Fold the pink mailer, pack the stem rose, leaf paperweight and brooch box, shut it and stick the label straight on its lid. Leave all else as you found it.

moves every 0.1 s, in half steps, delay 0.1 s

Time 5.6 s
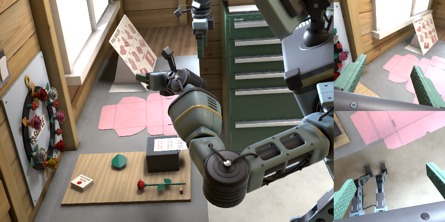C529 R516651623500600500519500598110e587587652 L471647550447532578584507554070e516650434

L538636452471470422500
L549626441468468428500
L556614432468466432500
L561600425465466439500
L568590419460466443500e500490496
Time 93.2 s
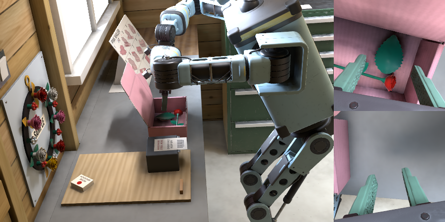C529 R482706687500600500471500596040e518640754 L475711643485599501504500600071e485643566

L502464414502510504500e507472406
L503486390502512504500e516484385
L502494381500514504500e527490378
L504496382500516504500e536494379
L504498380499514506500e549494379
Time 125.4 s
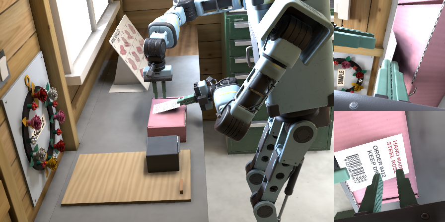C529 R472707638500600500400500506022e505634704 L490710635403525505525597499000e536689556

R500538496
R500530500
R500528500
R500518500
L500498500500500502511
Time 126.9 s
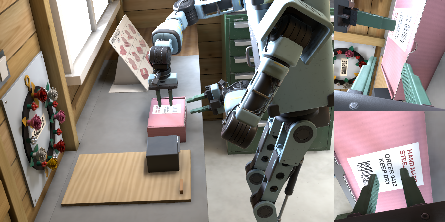C529 R480711636500600500400500506034e506636707 L501705617403525505525597499040e539685535

R520530498 L498486417e512462419
R504526498 L498486433e512464435
R500518500 L499492462
hold
R500512502 L498502500
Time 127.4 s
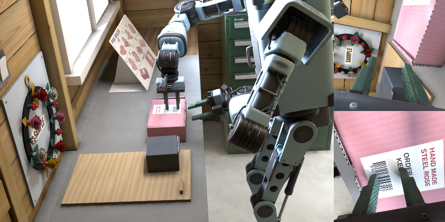C529 R484715636500600500400500506034e507639707 L501702600403525506525597499040e542678521

hold
hold
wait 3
L496500500
hold
L496500500
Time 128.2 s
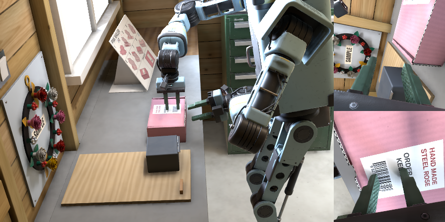C529 R484715636499600500400499506034e506639707 L501702600403525505525597499040e542678521

hold
hold
R497486506
R495458511500500498537
R485432524
R477424538e500450534
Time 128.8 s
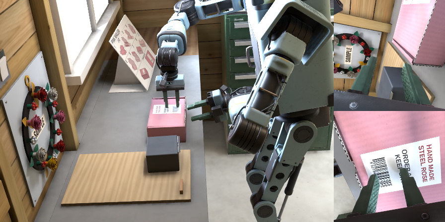C529 R483710637500600500400500506044e506634710 L500702600403525505525597499040e541678521

R470428551
R467432557
R468442553
R475452541
R485474524
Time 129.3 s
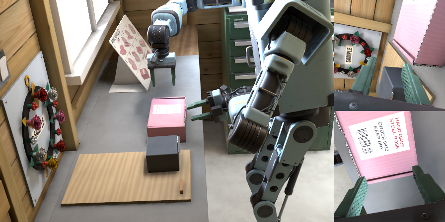C529 R475691651500600500400500506070e508624721 L500702600403525505525597499040e542678521

hold
hold
R500500498
hold
hold
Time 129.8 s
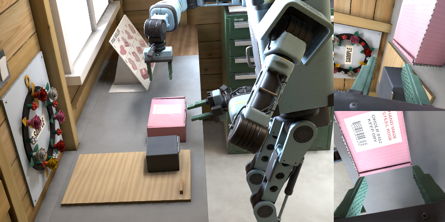C529 R474689653500600500400500506070e508624721 L500702600403525505525597499040e542678521

hold
hold
hold
hold
hold
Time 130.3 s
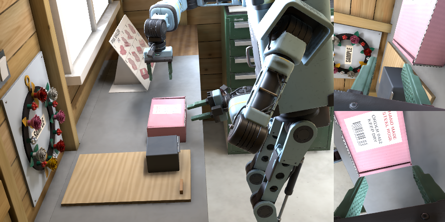C529 R474689653500600500400500506070e508624721 L500702600403525505525597499040e542678521

hold
hold
hold
hold
hold
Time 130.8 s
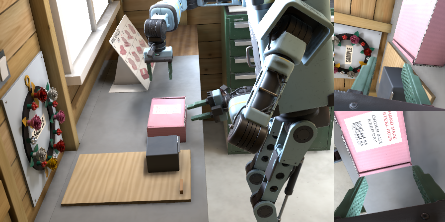C529 R474689653500600500400500506070e508624721 L500702600403525505525597499040e542678521

done
